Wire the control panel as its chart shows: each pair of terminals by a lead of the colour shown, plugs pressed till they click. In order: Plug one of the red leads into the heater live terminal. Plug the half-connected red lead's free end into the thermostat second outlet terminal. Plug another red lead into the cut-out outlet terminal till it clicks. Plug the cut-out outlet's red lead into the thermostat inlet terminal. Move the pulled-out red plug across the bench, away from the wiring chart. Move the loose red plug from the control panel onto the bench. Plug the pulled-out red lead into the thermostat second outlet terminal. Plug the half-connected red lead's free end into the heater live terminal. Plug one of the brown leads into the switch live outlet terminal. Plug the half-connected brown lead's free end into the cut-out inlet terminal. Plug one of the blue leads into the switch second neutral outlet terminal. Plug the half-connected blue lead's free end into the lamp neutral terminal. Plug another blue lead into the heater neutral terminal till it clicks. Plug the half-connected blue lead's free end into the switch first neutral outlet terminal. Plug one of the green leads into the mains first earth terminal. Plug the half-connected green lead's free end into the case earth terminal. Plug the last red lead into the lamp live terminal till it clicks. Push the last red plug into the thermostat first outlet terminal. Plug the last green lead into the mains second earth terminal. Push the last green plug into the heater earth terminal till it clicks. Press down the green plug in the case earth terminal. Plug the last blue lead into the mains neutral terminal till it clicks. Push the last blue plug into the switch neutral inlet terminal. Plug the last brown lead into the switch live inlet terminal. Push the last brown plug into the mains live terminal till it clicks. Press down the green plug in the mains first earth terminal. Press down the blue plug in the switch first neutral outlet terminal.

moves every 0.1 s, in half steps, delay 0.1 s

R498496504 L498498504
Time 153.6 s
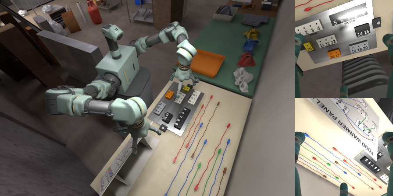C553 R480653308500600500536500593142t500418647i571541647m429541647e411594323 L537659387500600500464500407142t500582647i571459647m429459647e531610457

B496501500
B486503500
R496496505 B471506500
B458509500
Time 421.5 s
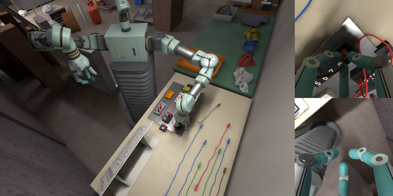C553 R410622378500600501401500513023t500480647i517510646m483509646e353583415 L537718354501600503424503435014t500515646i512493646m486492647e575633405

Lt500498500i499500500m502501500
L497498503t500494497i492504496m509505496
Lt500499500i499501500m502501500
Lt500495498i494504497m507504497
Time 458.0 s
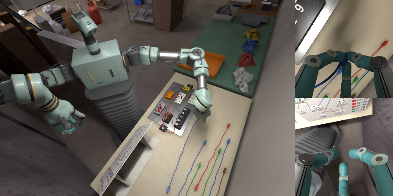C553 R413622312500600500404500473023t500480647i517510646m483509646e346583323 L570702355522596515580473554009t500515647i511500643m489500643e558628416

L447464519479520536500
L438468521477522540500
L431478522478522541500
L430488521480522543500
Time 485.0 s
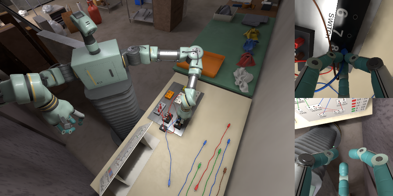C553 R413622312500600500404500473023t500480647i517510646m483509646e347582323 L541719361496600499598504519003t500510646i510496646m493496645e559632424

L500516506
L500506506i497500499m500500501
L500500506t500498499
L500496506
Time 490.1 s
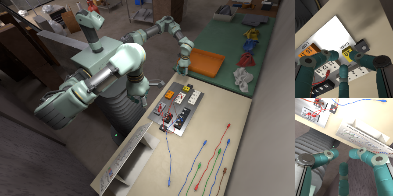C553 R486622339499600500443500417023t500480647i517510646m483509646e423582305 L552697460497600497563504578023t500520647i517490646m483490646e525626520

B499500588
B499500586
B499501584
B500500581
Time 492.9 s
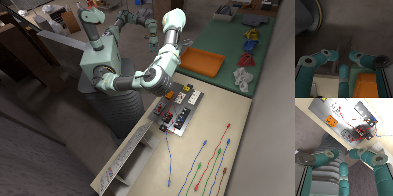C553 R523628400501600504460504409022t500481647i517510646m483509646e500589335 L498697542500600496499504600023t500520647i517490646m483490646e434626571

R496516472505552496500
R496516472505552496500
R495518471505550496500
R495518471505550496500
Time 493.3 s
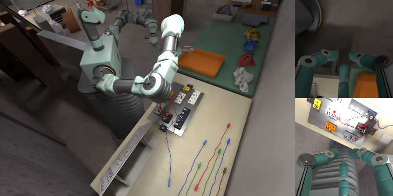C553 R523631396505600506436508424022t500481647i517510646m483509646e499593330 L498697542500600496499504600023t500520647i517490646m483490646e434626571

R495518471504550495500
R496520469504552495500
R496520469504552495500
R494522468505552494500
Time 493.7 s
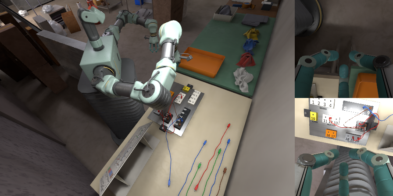C553 R523634392509599506418511444022t500481647i517510646m483509646e498597325 L498697542500600496499504600023t500520647i517490646m483490646e434626571

R494522465503552492500
R494522465503552492500
R495522464502550494500
R495524464502550494500
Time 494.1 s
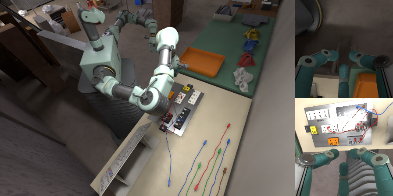C553 R522638386515599505405516473022t500481647i517510646m483509646e496602319 L498697542500600496499504600023t500520647i517490646m483490646e434626571

R495526464500550493500e493528480
R493526462500552490500
R495528461500552490500
R496528459500552490500
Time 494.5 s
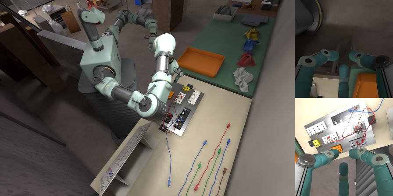C553 R522642381519598501402519497022t500481647i517510646m483509646e495605316 L498697542500600496499504600023t500520647i517490646m483490646e434626571

R494528458499550492500
R494530458497550490500
R494532455497550490500
R495534454496550489500
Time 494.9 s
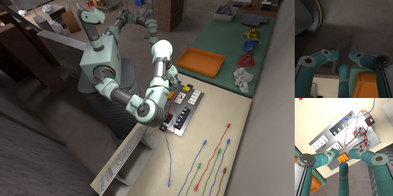C553 R522647375524597494406524524022t500481647i517510646m483509646e492608313 L498697542500600496499504600023t500520647i517490646m483490646e434626571

R495536451496550489500
R493536450496550489500
R494538448493550490500
R496538446493550490500e485506484
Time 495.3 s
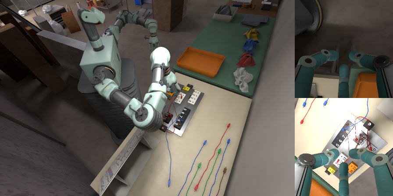C553 R521653367526595485418530548022t500481647i517510646m483509646e490611310 L498697542500600496499504600023t500520647i517490646m483490646e434626571

R495542444490550490500e485502484
R495542441491550488500e481494485
R493546440490550490500e482492487
R493546437490550490500e482494487
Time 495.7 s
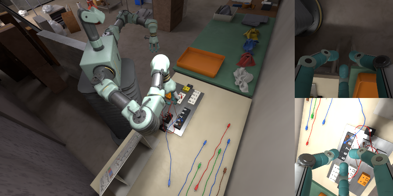C553 R521659358526593473435537566022t500481647i517510646m483509646e487612307 L498697542500600496499504600023t500520647i517490646m483490646e434626571

R495548434487550490500e487494490
R495552431486550492500e489494492
R496554426483548492500e492496494
R495558424483548492500e494500495
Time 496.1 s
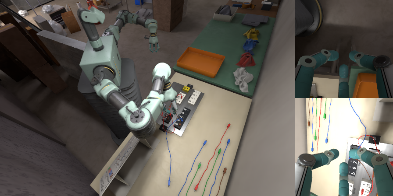C553 R520667348521589461457545579022t500481647i517510646m483509646e484611305 L498697542500600496499504600023t500520647i517490646m483490646e434626571

R495560421482548494500e496506495
R494562415482548494500e498516496
R494566412479548494500
R495570408478546496500
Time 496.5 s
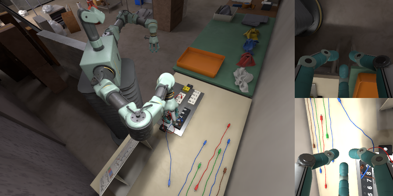C553 R520677335512584448480554582022t500481647i517510646m483509646e483611303 L498697542500600496499504600023t500520647i517490646m483490646e434626571

R495574404477546497500
R495576398476546499500
R494580395476546499500
R494584392474544501500
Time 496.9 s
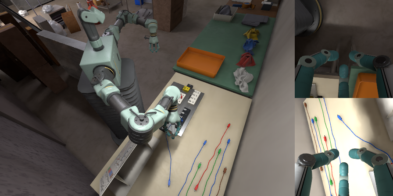C553 R519689319498577436501564577022t500481647i517510646m483509646e483617302 L498697542500600496499504600023t500520647i517490646m483490646e434626571

R493590390473542502500
R495594388474540505500
R495596388472538507500
R495598391474536508500
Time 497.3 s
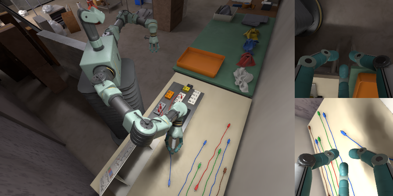C553 R518703302481567428517574565022t500481647i517510646m483509646e484626302 L498697542500600496499504600023t500520647i517490646m483490646e434626571

R495598398476534509500
R494594405478530509500
R494582415482524507500
R494570428484520505500
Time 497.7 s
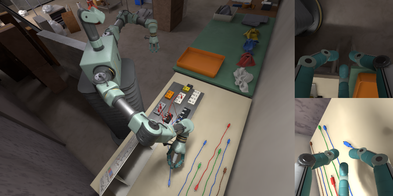C553 R517718286463556425524583550022t500481647i517510646m483509646e489638307 L498697542500600496499504600023t500520647i517490646m483490646e434626571

R495552444
R496538459493508502500
R497522475
hold
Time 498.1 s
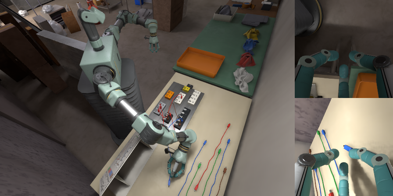C553 R516727277456550425525587543022t500481647i517510646m483509646e491648311 L498697542500600496499504600023t500520647i517490646m483490646e434626571

hold
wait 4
R500498503
hold
hold
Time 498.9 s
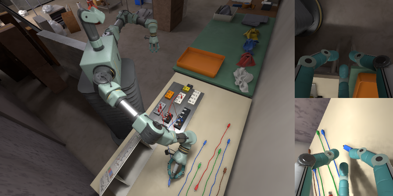C553 R516728276456550425525587543022t500481647i517510646m483509646e491650312 L498697542500600496499504600023t500520647i517490646m483490646e434626571

hold
R497496500
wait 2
R487504488
R477510475501498498500
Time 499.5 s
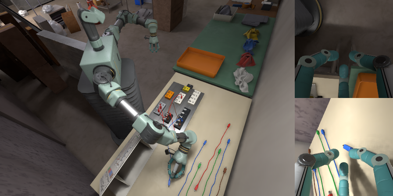C553 R516728276456550425525587543022t500481647i517510646m483509646e491650312 L498697542500600496499504600023t500520647i517490646m483490646e434626571

R467520460504496498500
R464528458
R471532465504498498500
R482530481
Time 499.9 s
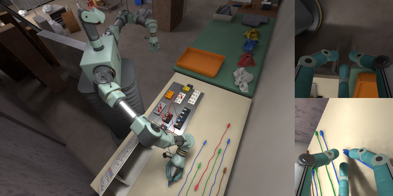C553 R513731271457551425525586544022t500481647i517510646m483509646e488651309 L498697542500600496499504600023t500520647i517490646m483490646e434626571

R492520491
R497510498
hold
hold
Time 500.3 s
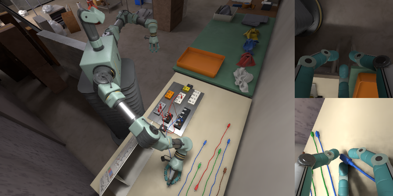C553 R511735269458552426525585545021t500481647i517508646m484508646e486653309 L498697542500600496499504600023t500520647i517490646m483490646e434626571

Ri500502501
Ri500503501m500503501
Rt500503500i486494495m514494495
Ri485494494m515494494
Ri489494495m511494495
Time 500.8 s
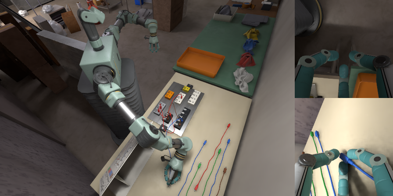C553 R511735269458552426525585546014t500483647i512506645m488506645e486653309 L498697542500600496499504600023t500520647i517490646m483490646e434626571

Ri490498496m510498496
Ri491500496m510500496
hold
hold
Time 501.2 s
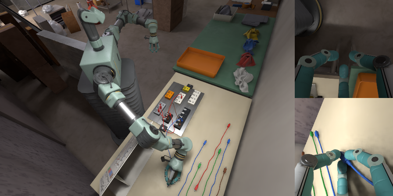C553 R511735269458552426525585545011t500484647i511504645m488503645e486654309 L498697542500600496499504600023t500520647i517490646m483490646e434626571

hold
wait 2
Ri484493490m517494490
hold
hold
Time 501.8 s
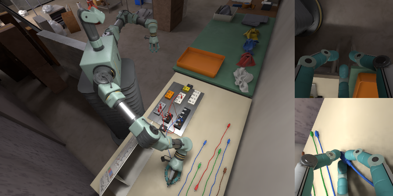C553 R511735269458552426525585545011t500484647i511504644m488503645e486654309 L498697542500600496499504600023t500520647i517490646m483490646e434626571

Ri485497492m516498492
R497498500i485499493
hold
hold
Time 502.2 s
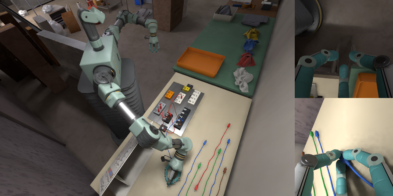C553 R511735269458552426525585545010t500484647i511501643m488500644e486654309 L498697542500600496499504600023t500520647i517490646m483490646e434626571

hold
hold
R502484504498500499500
R507470510
R517462523497502500500
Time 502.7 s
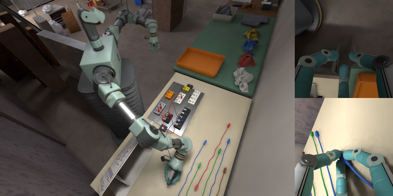C553 R511734269458552426525585545010t500484647i511501643m488500644e486653309 L498697542500600496499504600023t500520647i517490646m483490646e434626571

R523462535496504502500
R528470539
R523476535498502503500
R516484522
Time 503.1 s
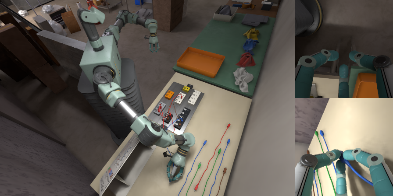C553 R515729275457550425526586543010t500484647i511501643m488500644e490650311 L498697542500600496499504600023t500520647i517490646m483490646e434626571

hold
hold
hold
R497480500501498498500
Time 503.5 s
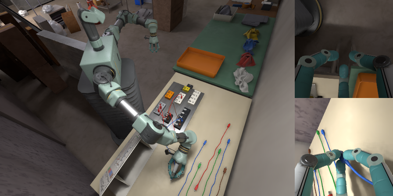C553 R516728276456550425525587543010t500484647i511501643m488500644e491650312 L498697542500600496499504600023t500520647i517490646m483490646e434626571

R498460506502494497500
R498436519509484494500
R498422536513474492500
R496416552519466492500
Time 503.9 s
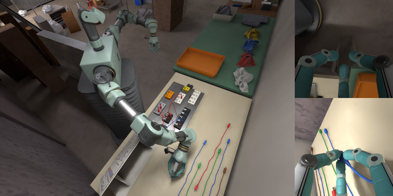C553 R517721278463554424524584548010t500484647i511501643m488500644e488642307 L498697542500600496499504600023t500520647i517490646m483490646e434626571

R497414563522462491500
R498416569526458492500
R498418572528458493500
R500420573526456495500
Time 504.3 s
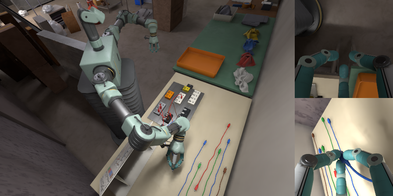C553 R517708289482565426515576563010t500484647i511501643m488500644e480630299 L498697542500600496499504600023t500520647i517490646m483490646e434626571

R499420574525456497500
R500422576527456498500
R501426578527458501500
R500432583527458501500
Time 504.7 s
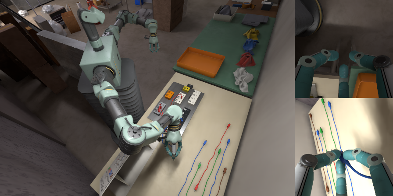C553 R518696301500575434500566575010t500484647i511501643m488500644e472623294 L498697542500600496499504600023t500520647i517490646m483490646e434626571

R502438587528456503500
R502448590526456505500e493474500
R504454594526456505500
R505464596527458508500
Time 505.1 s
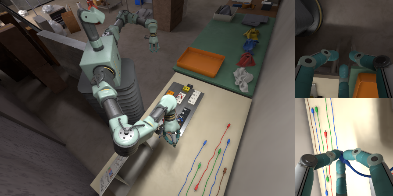C553 R519689313512583446482556581010t500484647i511501643m488500644e470620293 L498697542500600496499504600023t500520647i517490646m483490646e434626571

R504470601526456509500
R505478602527456511500
R504486604526456512500
R505492602525456514500
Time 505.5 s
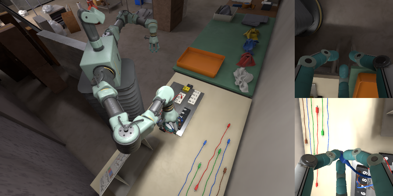C553 R520685330518590461460543581010t500484647i511501643m488500644e471618294 L498697542500600496499504600023t500520647i517490646m483490646e434626571

R505494602524456515500
R507496603524456515500
R507496603522456517500
R506498605521456519500e556492542
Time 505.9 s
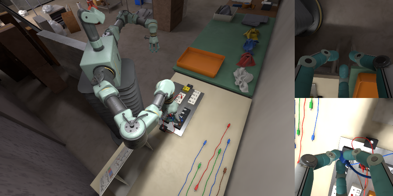C553 R522684347518596477439529574010t500484647i511501643m488500644e477617298 L498697542500600496499504600023t500520647i517490646m483490646e434626571

R507498603520456520500e558488546
R507498603519456522500e561492552
R507498603519456522500e562494557
R507498603516456522500e564500561
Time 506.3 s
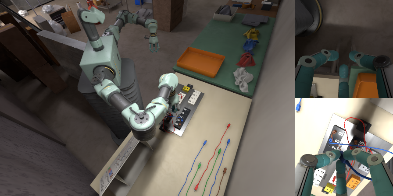C553 R523684363511599491420514559010t500484647i511501643m488500644e486615305 L498697542500600496499504600023t500520647i517490646m483490646e434626571

R509496604515458524500
R507496606513458525500
R507498606512458527500
R507498606511456526500
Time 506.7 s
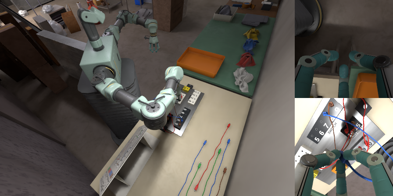C553 R524684380498600500408499539010t500484647i511501643m488500644e496615315 L498697542500600496499504600023t500520647i517490646m483490646e434626571

R507498606509456524500
R507498606508456526500
R509500604505456526500
R507508603504456528500
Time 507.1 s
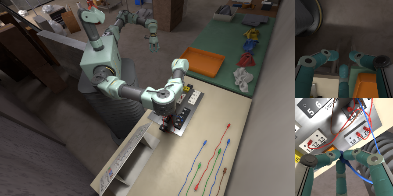C553 R525684397484599502403484516010t500484647i511501643m488500644e506615330 L498697542500600496499504600023t500520647i517490646m483490646e434626571

R507518603502456527500
R506534598501456526500
R506550588499456524500
R504570568498456526500
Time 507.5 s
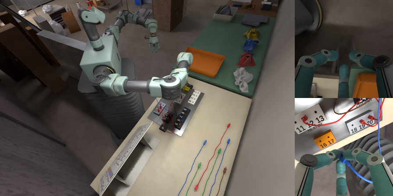C553 R527689415468595496406467489010t500484647i511501643m488500644e516618355 L498697542500600496499504600023t500520647i517490646m483490646e434626571

R503586550495458526500
R501598528493458525500
R499604514493460522500
R499600504495468516500
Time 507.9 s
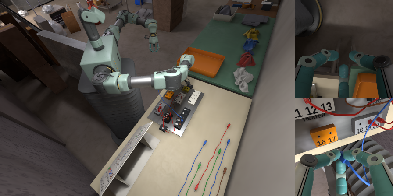C553 R527703422456589484417453470010t500484647i511501643m488500644e519627373 L498697542500600496499504600023t500520647i517490646m483490646e434626571

R497590500496478512500
R498572499498488506500
R497554498
R498534496
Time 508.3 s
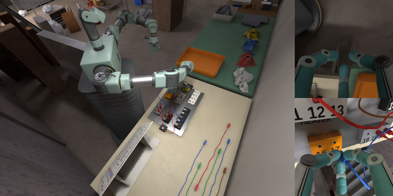C553 R527715422453586478423448463010t500484647i511501643m488500644e518635381 L498697542500600496499504600023t500520647i517490646m483490646e434626571

hold
hold
hold
hold
hold
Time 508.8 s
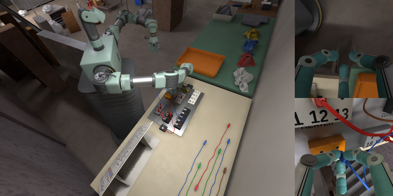C553 R527719422454586478423449463010t500484647i511501643m488500644e518638382 L498697542500600496499504600023t500520647i517490646m483490646e434626571

hold
hold
R495496496
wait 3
R496502499495498504500
R494504498491498506500
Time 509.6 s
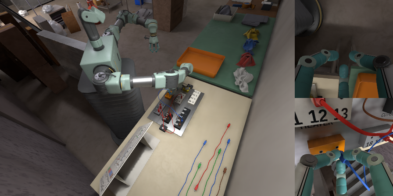C553 R527718422454586478423449463010t500484647i511501643m488500644e518638381 L498697542500600496499504600023t500520647i517490646m483490646e434626571

R493508500488500509500
R496508499488500509500
R496508499491500506500
R496506499495500504500
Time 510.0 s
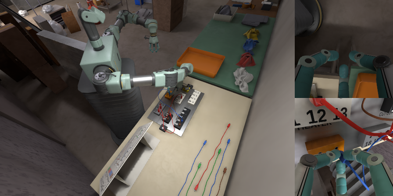C553 R526720422450582472425443466010t500484647i511501643m488500644e517640388 L498697542500600496499504600023t500520647i517490646m483490646e434626571

R497504498
R497504498
R497506498
R497508498
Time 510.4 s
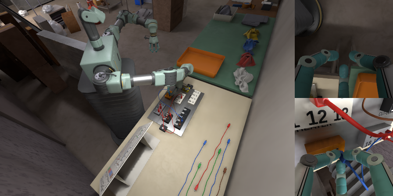C553 R526721422449581471426442467010t500484647i511501643m488500644e516641389 L498697542500600496499504600023t500520647i517490646m483490646e434626571

R497508498
R495510496
hold
hold
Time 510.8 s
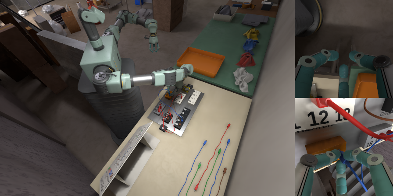C553 R526722422449581471426442467010t500484647i510502643m488500644e516642390 L498697542500600496499504600023t500520647i517490646m483490646e434626571

hold
R498504496
hold
hold
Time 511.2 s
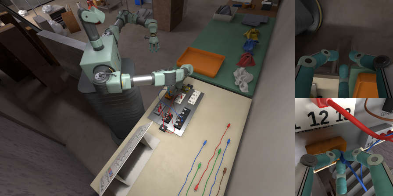C553 R526722422449581471426442467010t500484647i510502643m488500644e516642390 L498697542500600496499504600023t500520647i517490646m483490646e434626571

hold
hold
R495506494
R496510492
R496512492
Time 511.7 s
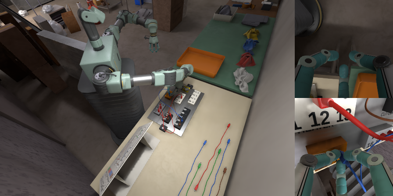C553 R526722422449581471426442467010t500484647i510502643m488500644e516642390 L498697542500600496499504600023t500520647i517490646m483490646e434626571

R496512492
R496512492
hold
hold
